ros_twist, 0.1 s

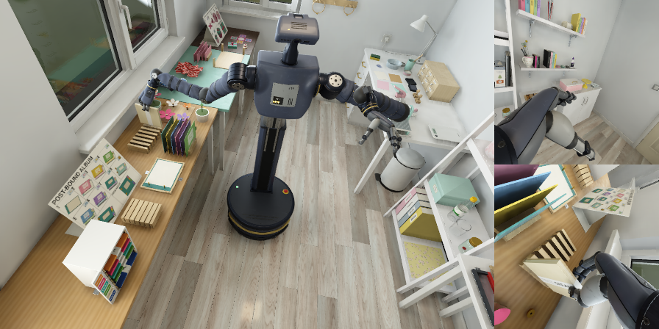R -96 -787 208, -28 -38 -88, 96 -16 -23, 10, tips 15 34 124, 23 60 125, 6 58 125, -10 42 56, -22 42 51. L 493 329 596, 78 -23 -58, -41 -89 -20, 96, tips 15 12 123, 21 -106 124, 4 -106 125, -13 -107 122, -28 -104 102. Base. Camera 1272 -164 1263, -68 1 -74, -6 100 8

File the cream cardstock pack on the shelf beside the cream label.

right_twist: {linear: {x: 0.081, y: -0.001, z: 0.074}, angular: {x: -0.08, y: 0.10, z: 0.18}}
right_gripper: {position: 0.000}
right_thumb: {thumb_x: 0.000, thumb_y: 0.000, thumb_z: 0.000}
right_index: {index_x: 0.000, index_y: 0.000, index_z: 0.000}
right_middle: {middle_x: 0.000, middle_y: 0.000, middle_z: 0.000}
right_ring: {ring_x: 0.000, ring_y: 0.000, ring_z: 0.000}
right_little: {little_x: 0.000, little_y: 0.000, little_z: 0.000}
left_twist: {linear: {x: 0.000, y: 0.000, z: 0.000}, angular: {x: 0.00, y: 0.00, z: 0.00}}
left_gripper: {position: 0.096}
left_thumb: {thumb_x: 0.000, thumb_y: 0.000, thumb_z: 0.000}
left_index: {index_x: 0.000, index_y: 0.000, index_z: 0.000}
left_middle: {middle_x: 0.000, middle_y: 0.000, middle_z: 0.000}
left_ring: {ring_x: 0.000, ring_y: 0.000, ring_z: 0.000}
left_little: {little_x: 0.000, little_y: 0.000, little_z: 0.000}
cmd_vel: {linear: {x: 0.000, y: 0.000}, angular: {z: 0.00}}
